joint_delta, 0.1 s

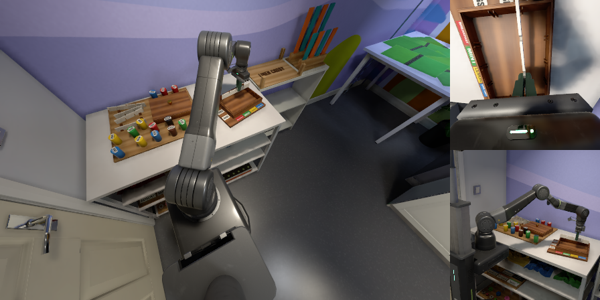R joints 37 70 35 2 77 -139, 596 -475 95, -1 5 -100, 98 21 0, 3. Torso joints 534. Base. Camera -107 -34 720, 46 -22 -86, -44 -90 0

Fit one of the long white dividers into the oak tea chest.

R501507498498493500497
